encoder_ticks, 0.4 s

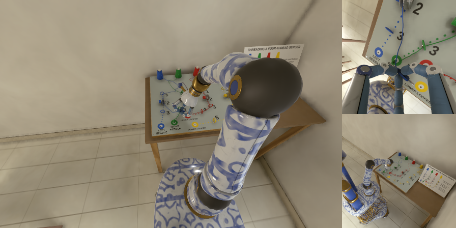R joints 19 12 11 115 25 58 71, 444 43 856, 2 39 -92, -3 -92 -39, 10, tips 0 -13 131, 12 6 132, -11 6 132. Torso joints 367. Base. Head -6 51. Camera 15 142 1385, 62 -7 -78, -11 -99 0
2259,2179,2178,3358,2328,2709,2852,10,0,-13,131,12,6,132,-11,6,132,367,0,0,2048,1974,2633

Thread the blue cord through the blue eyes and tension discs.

2236,2248,2193,3264,2293,2747,2824,8,0,-13,131,11,6,131,-10,5,132,367,0,0,2048,1975,2633
